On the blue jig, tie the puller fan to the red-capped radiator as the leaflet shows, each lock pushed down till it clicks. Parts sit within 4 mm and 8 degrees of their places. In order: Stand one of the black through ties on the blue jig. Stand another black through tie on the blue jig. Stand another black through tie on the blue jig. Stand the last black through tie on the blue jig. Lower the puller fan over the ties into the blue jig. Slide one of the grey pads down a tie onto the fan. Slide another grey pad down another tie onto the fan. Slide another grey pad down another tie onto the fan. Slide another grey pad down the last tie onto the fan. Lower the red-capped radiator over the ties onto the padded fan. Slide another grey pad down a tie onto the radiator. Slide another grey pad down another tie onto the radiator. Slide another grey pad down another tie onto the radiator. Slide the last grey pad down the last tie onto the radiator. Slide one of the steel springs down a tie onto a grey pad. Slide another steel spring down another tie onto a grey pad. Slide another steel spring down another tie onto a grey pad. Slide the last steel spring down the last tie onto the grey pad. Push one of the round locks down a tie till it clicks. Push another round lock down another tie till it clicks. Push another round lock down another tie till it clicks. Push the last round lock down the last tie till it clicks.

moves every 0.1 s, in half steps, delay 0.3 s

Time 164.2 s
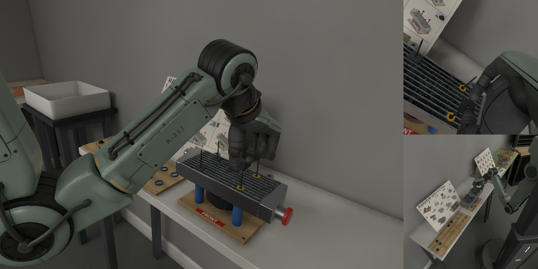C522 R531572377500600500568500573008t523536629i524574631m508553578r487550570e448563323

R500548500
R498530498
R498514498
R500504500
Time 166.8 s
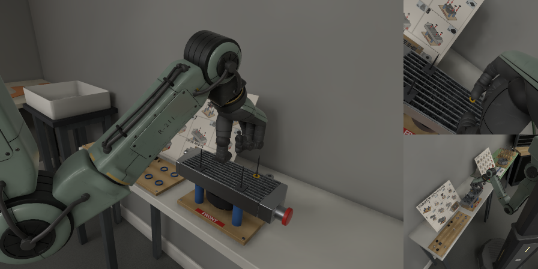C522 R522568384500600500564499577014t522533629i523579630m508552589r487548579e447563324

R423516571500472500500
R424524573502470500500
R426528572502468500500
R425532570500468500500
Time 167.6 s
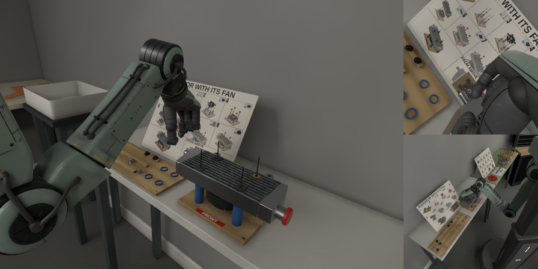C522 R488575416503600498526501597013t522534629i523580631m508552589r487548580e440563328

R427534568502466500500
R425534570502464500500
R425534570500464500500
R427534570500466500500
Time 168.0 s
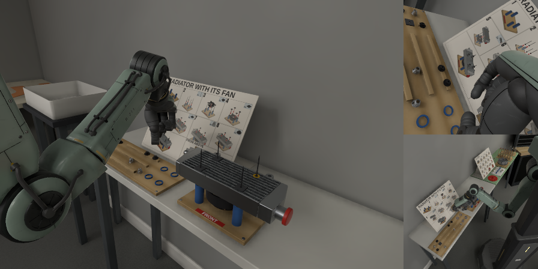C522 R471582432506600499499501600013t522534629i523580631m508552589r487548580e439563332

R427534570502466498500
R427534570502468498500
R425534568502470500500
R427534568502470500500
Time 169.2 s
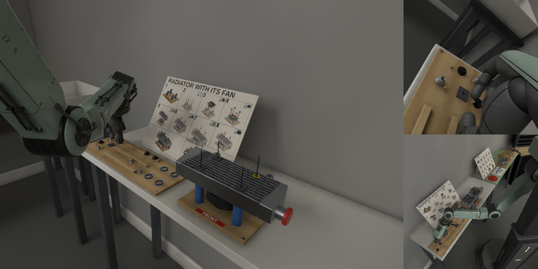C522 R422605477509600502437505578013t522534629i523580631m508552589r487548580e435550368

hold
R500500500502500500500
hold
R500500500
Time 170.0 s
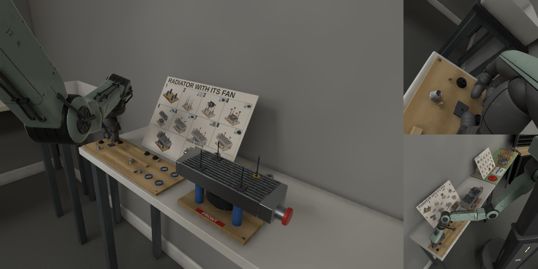C522 R418607482509600503435504576013t522534629i523580631m508552589r487548580e433546374

R498522502
R500514500
hold
hold
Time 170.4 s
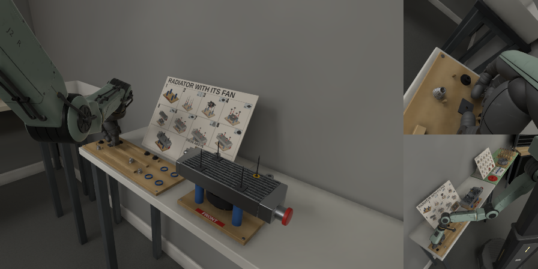C522 R418611482509600503435504576013t522534629i523580631m508552589r487548580e433546375

Rt500502499i500498500
Rt500505499i500495500
hold
Ri501496500
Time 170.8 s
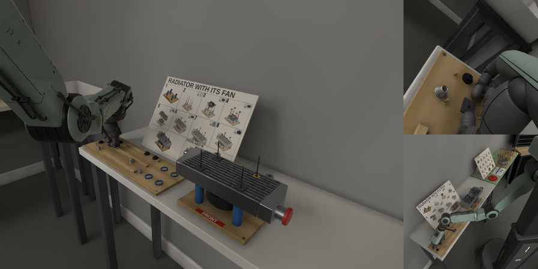C522 R418612482509600503435503576013t522534629i523580630m508552589r487548580e433546375

Rt500499500i500498500
Rm500500499r500500499
Rt500501499i500497499m500500496r500500496
Rt500501499
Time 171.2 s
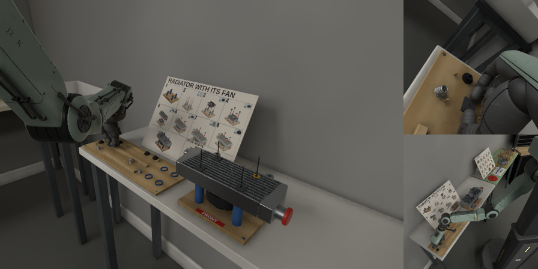C522 R418612482509600503435503576007t523537629i524576630m508552589r487548580e433546375

Rt500503499i500496499m500500496r500500496
Rm500500496r500500497
Rm500500496r500500497
R500498500t500504499m500500496r500500497
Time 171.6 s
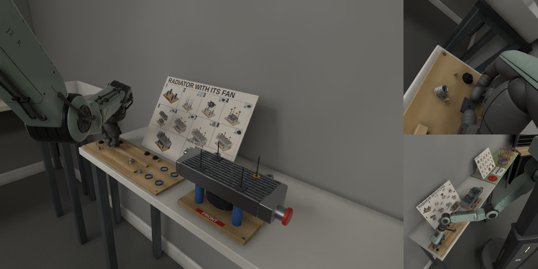C522 R418612482509600503435504576008t522536628i524574630m508552586r487548576e433546375

R504486497m500500496r500501497
R511474492m500501497
R533468478500506500500
R554468460500512500500i501496498m500501499r500501498
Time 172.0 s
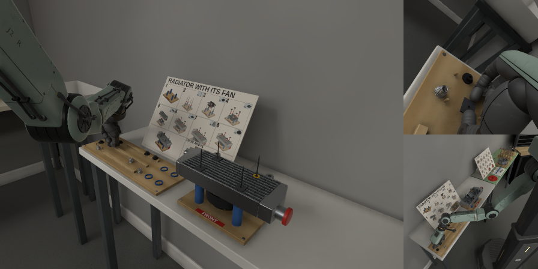C522 R418612482509600503435504576008t522536629i524574631m508552581r487548572e433546375

R568468449500516500500
R576468446498520500500
R580468445498522500500
R579466443498524500500
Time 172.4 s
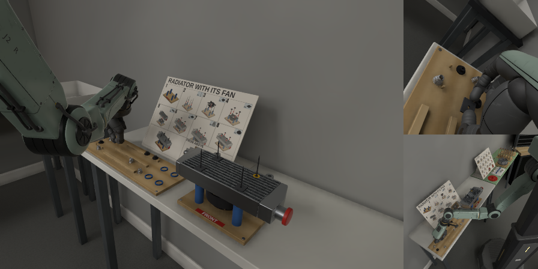C522 R426605476509600503440503580008t522536629i524574631m508553578r487550570e436550369

R579466443498528500500
R580466445498528498500
R580466445498530498500
R579466443498532498500
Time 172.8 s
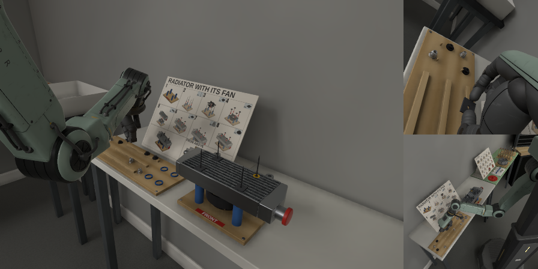C522 R444597463509600502455502589008t522536629i524574631m508553578r487550569e439556356

R579466443498532500500
R580466445498534500500
R580468445498534498500
R580466445498534498500
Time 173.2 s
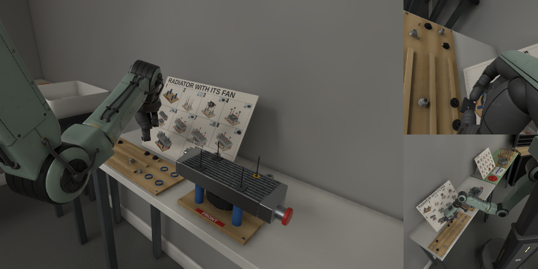C522 R461589451509600500477502597008t522536629i524574631m508553578r487550569e441559347

R579466443498536498500
R579466443498536498500
R579466443498534500500
R580466445498534500500
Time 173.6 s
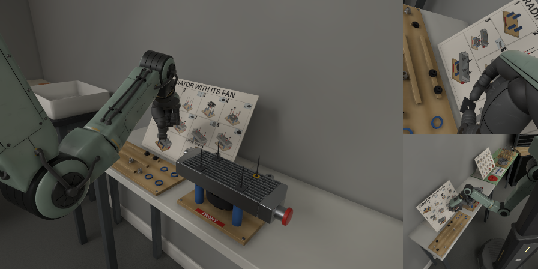C522 R479582438508600497503503600008t522536629i524574631m508553578r487550569e443560341

R580464445498534498500
R582464445498534498500
R581468443498532498500
R581472443498530500500
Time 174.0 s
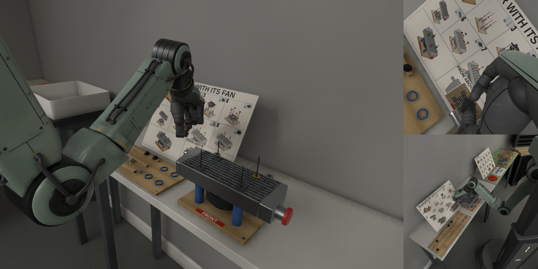C522 R496574426506600495529503596008t522536629i524574631m508553578r487550569e446561338

R583478442498530500500
R585484442498528498500
R585492440498526498500
R583500440498524498500
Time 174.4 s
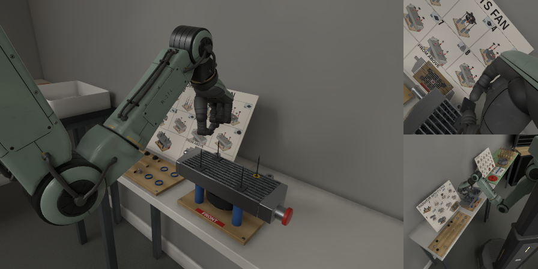C522 R514567413504600494551503586008t522536629i524574631m508553578r487550569e452560338

R579506443498520498500
R574510448498518498500
R558510459500512498500
R540506473500506498500
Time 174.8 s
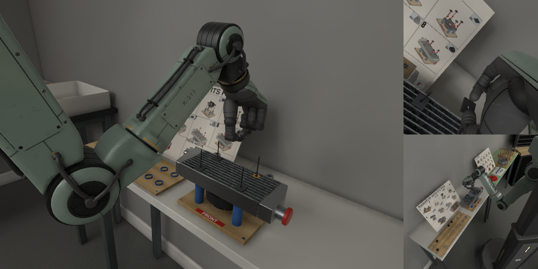C522 R532566400503600492566504575008t522536629i524574631m508553578r487550569e458558337

R520502486
hold
R500500500500502500500
hold
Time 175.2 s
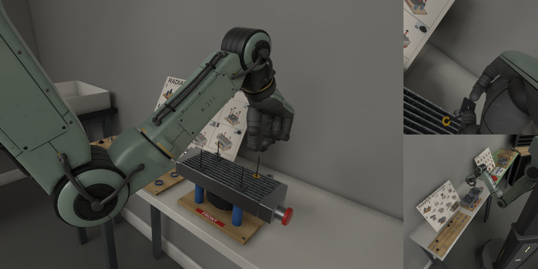C522 R544568392502600491572504569008t522536629i524574631m508553578r487550569e463557335

hold
R495504495498498498500
R488508490
R490510492498500500500
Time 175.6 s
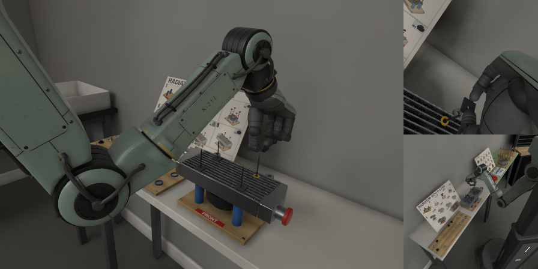C522 R544568392502600491573504569008t522536629i524574631m508553578r487550569e463557335

R495510497
R498512498
R500516500
R500524500
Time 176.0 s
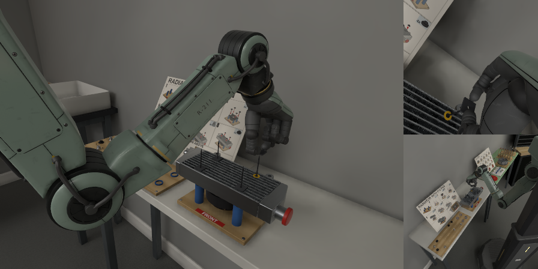C522 R542570390503599490572505569008t522536629i524574631m508553578r487550569e461558334

R500534500
R500548500
R500558498
R500548498
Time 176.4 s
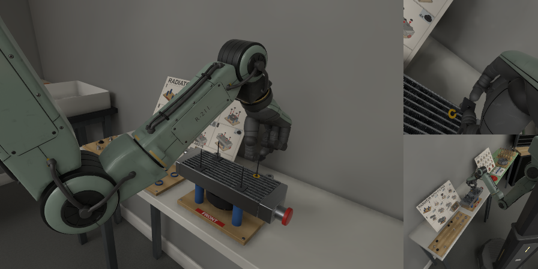C522 R542574390502599490572505569008t522536629i524574631m508553578r487550569e459559333

R500528500
R500514500
hold
hold
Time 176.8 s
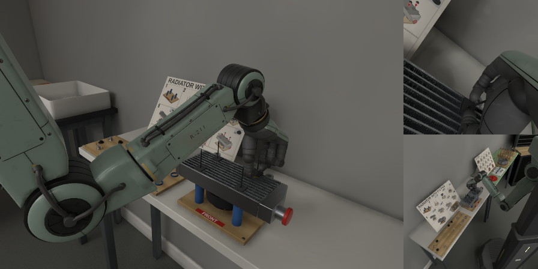C522 R542585390502599490572506569008t522536629i524574631m508553578r487550569e455560331

Rt500502499i500498499
Rt500499500i500499500
Ri500501500
Rt500499500
Rt500499500i500502500
Rt500498500i500503500
Rt500498500i499504500
Ri499504501
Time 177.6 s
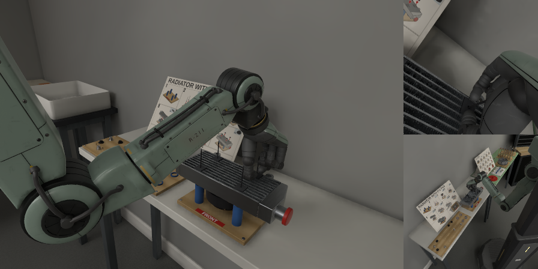C522 R542586390503599490572505569010t522535629i524574630m508553578r487550569e455560330

Ri499503501
hold
R500488500i500502501
R500466500
R500442500m500499504r500499503
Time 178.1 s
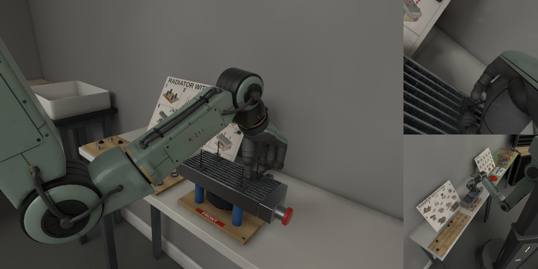C522 R542586390503599490572505569013t522533629i523578630m508553578r487550569e455561330

R500424500m500500507r500499506
R500426500m500500507r500499507
R500442500m500500507r500499507
R500464500
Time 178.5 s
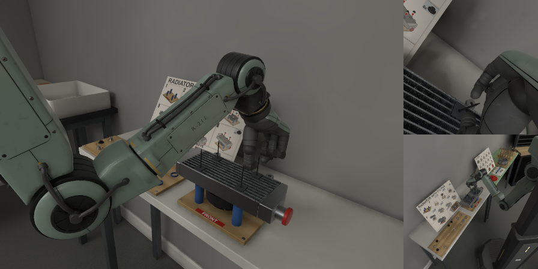C522 R542577390503599490572505569014t522533629i523580631m508553580r487549571e457560332

Rm500500503
Rr500500501
R500500500m500500501
hold
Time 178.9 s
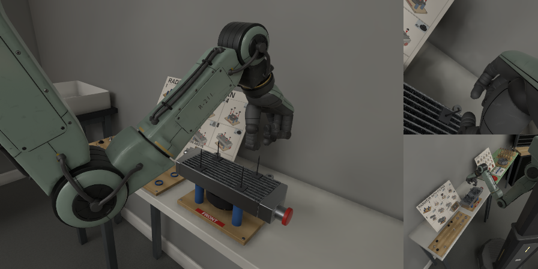C522 R542566390503599490572505569014t522533629i523580631m508553588r487548579e462557335

Rt500500501i499501502
Rt501493510i498510512
Rt501480519i496527519
Rt501462518i497536515
Rt500464509i499531505
Rt497476500i501515499
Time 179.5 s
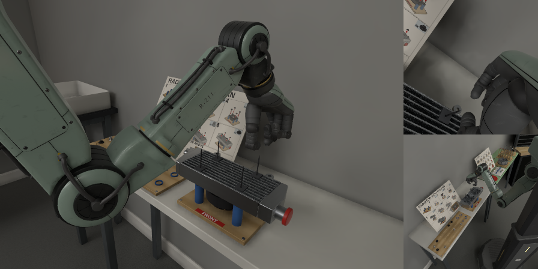C522 R542566390503599490572505569017t522532632i522583635m508553589r487548579e463557335

Rt496489497i500507498
hold
hold
Ri500501500
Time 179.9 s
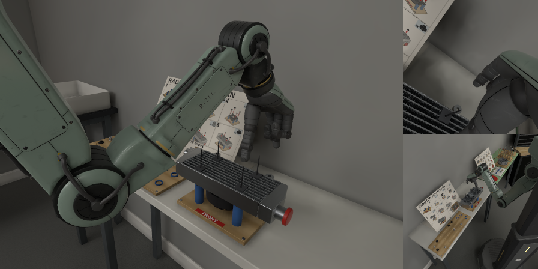C522 R542566390503599490572505569077t523491649i520622649m508553589r487548579e463557335

hold
hold
hold
R489488506t500509502i500497501
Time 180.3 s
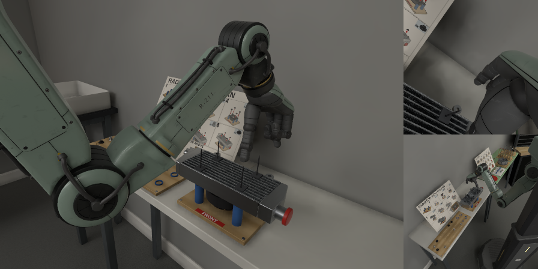C522 R542566390503599490572505569083t519487647i519625648m508553589r487548579e463557335

R474476513t500512501i500494501
R461476519500498500500t500514501i500491501
R452484525500496500500t500512500i500490500
R448490528t500511500i500490500
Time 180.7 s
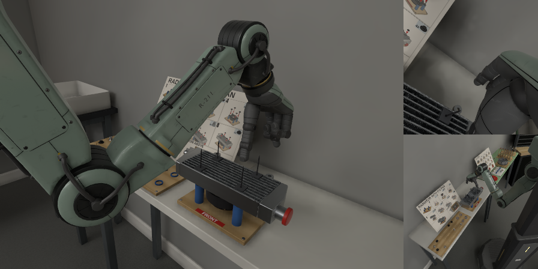C522 R541565391502599490572505569081t519488648i519624649m508553589r487548579e463557336

R448492526500496502500t500511500i500490500
R448492526502496502500t500511500i500490500
R450494525502496502500t500511500i500490500
R450498525502496502500t500510500i500489500
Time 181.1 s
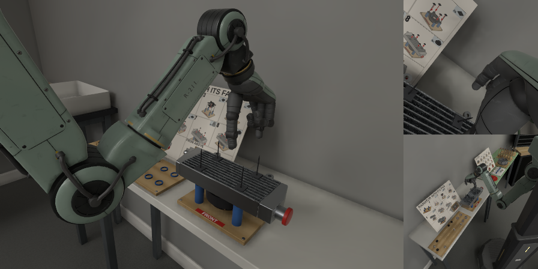C522 R531561396503599490571505570057t519505649i519611650m508553589r487548579e459558337

R448500526502496502500t500509500i500489500
R448506526502494502500t500509500i500489500
R449512523t500509500i500489500
R451518523502496502500t500509500i501489500
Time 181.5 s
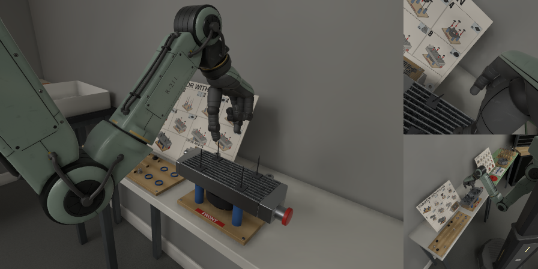C522 R519559402503600492569504573038t519519649i519598650m508553589r487548579e455559338

R451524523502494502500t500499500i500498500
R453528523502494502500t501504499i501494499m500500498r500500498
R455530522502494502500t500501500i500498500m499500500r500500501
R457532522502494502500t500504500i500496500m500500501r500500501
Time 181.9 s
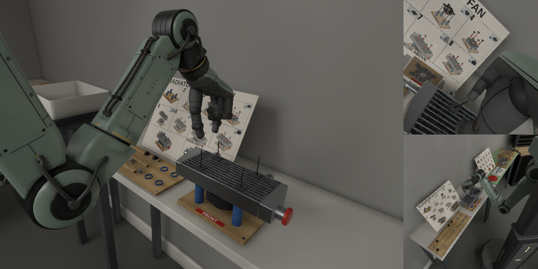C522 R508562407503600493566503575020t519529649i520584650m508553589r487548579e448561336

R459534520502494502500t500503500
R459534520502494502500i500496499m500500499r500500499
R459536520502496502500t500501500i500499500m499500500r499500500
R457536520504496501500i500499500
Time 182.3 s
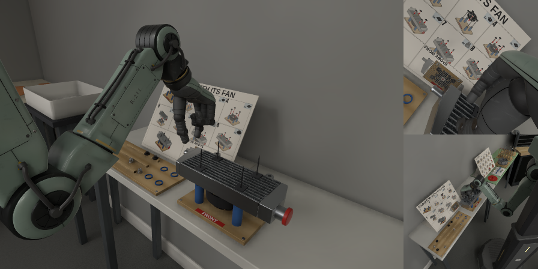C522 R498569412503600494563503578016t520531649i520580650m508552589r487548580e443562332

R457536520504494501500t500504499i500496499m500500498r500501498
R459534520502494502500t500501500i499500500m501500500r501500500
R459534520502496502500i500501500
R459534520502496502500m500500502
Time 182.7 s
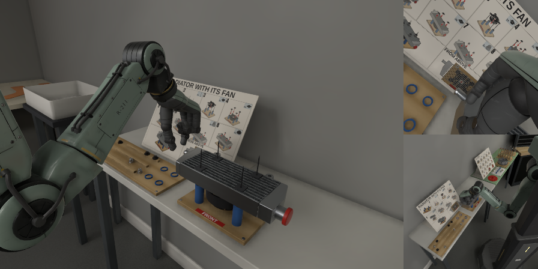C522 R488577417502600496560502580013t520533649i521578650m507552589r486548579e438563328

R459536520502494502500
R459536520502494502500
R459534520502496502500
R459536520502496502500
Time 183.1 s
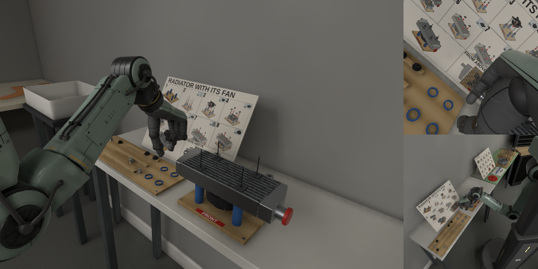C522 R479584421501600497557502582012t520535648i521578650m508552589r487548579e435564324

R457536522502496502500
R459534520
R459534520502498502500
R463530519
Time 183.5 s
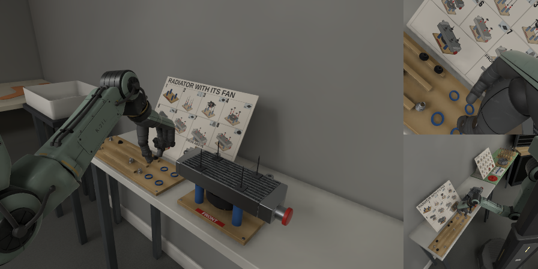C522 R469593426501600498553501585012t520534649i521578650m508552590r487548579e433564322

R470524514502498500500
R483514507
hold
hold
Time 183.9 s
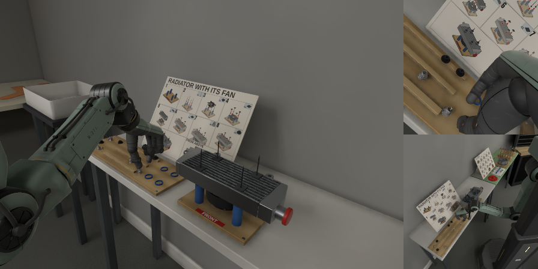C522 R460600430500600499552501585012t520534649i521578650m508552590r487548579e432564321

hold
R494512503
R491524506
R493526505
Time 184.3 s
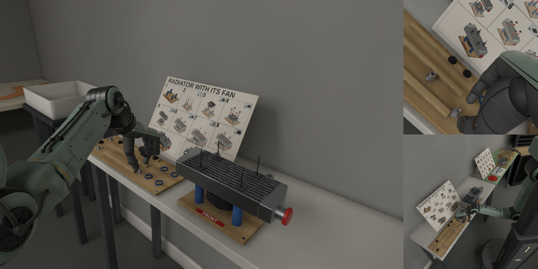C522 R458602431500600500552500586012t520534649i521578650m508552590r487548579e432564321

R498520502
R500510500
hold
hold
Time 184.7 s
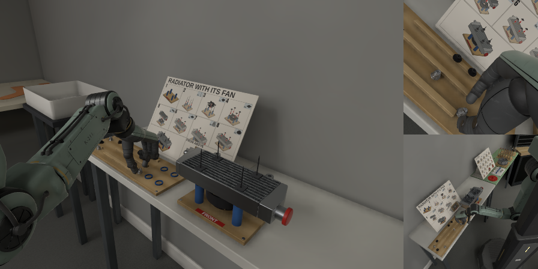C522 R457606432500600499552500586012t520534649i521578650m508552590r487548579e432564321

Rt500503500i500498500
Rt500505500i500497500
hold
Rt500504500i500497500
Rt500504500i500497500
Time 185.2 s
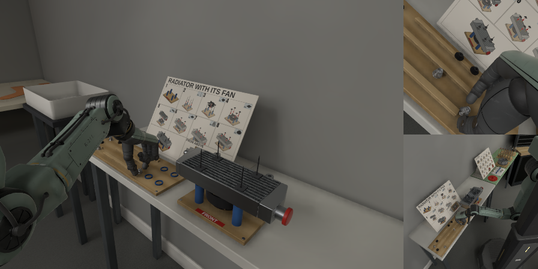C522 R457607432500600500552500586011t520535649i521578650m508552590r487548579e432564320

Ri500497500
Rt499504500i500497500
Rt499504500i500497500
Rt500504500i501496500
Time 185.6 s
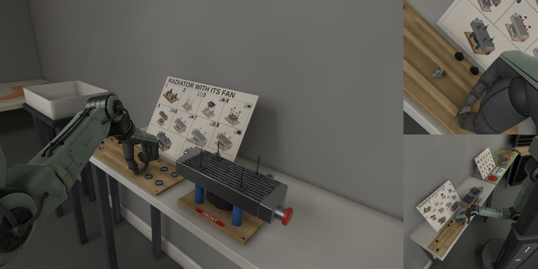C522 R457607432500600500552500586004t520540649i521574650m508552590r487548579e432564320

Rt500501499i500498499
Rt501504498i501496498m500500497r500501497
Rm500499496r500500496
Rt501506499i501496499
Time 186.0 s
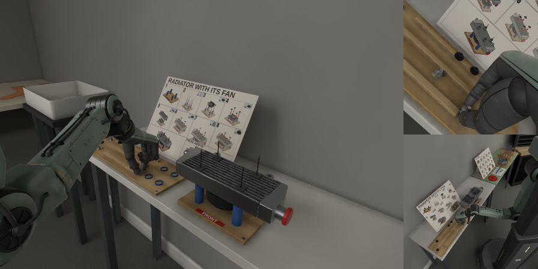C522 R457607432500600500552500586000t519544649i521572650m508552590r487548579e432564320

Rm500500496r500500497
Rm500500496r500500497
Rt500504499i500495499m500500496
Rm500500497r499501498
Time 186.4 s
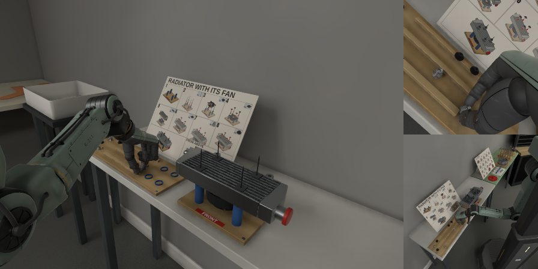C522 R457607432500600500552500586000t520544648i522571649m508552586r487548576e432564320

R502492498
R505476495
R518460487
R538448473
